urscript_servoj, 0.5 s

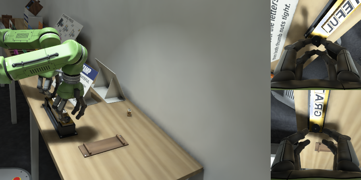R joints -10 -19 41 87 126 140 106, 420 -139 90, 0 0 -100, 86 51 0, 37, tips 18 -26 147, 18 26 147, -18 26 146, -18 -26 147. L joints -29 -36 46 95 132 131 -137, 317 70 71, 0 0 -100, -47 -88 0, 21, tips 18 19 146, 18 -18 146, -18 -5 145, -18 5 145. Torso joints 792. Base. Camera 442 -907 600, 25 87 -43, 97 -19 18
servoj([-0.1724, -0.3246, 0.7126, 1.5143, 2.2013, 2.4388, 1.8438]) # right
rq_move(181) # right
set_thumb([0.018, -0.026, 0.147]) # right
set_index([0.018, 0.026, 0.147]) # right
set_middle([-0.018, 0.026, 0.146]) # right
set_ring([-0.018, -0.026, 0.147]) # right
servoj([-0.4982, -0.6328, 0.7958, 1.6563, 2.3016, 2.2949, -2.3981]) # left
rq_move(213) # left
set_thumb([0.018, 0.019, 0.146]) # left
set_index([0.018, -0.018, 0.146]) # left
set_middle([-0.018, -0.005, 0.145]) # left
set_ring([-0.018, 0.005, 0.145]) # left
set_torso([0.792])
set_base([0.000, 0.000, 0.0000])

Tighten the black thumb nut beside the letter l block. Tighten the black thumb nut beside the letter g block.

set_thumb([0.018, -0.027, 0.147]) # right
set_index([0.018, 0.027, 0.147]) # right
set_ring([-0.018, -0.025, 0.147]) # right
servoj([-0.4774, -0.6571, 0.8487, 1.6161, 2.3118, 2.2800, -2.7095]) # left
rq_move(242) # left
set_thumb([0.018, -0.001, 0.138]) # left
set_index([0.018, 0.011, 0.132]) # left
set_middle([-0.018, 0.021, 0.130]) # left
set_ring([-0.018, -0.021, 0.130]) # left
set_base([0.000, 0.000, 0.0004])
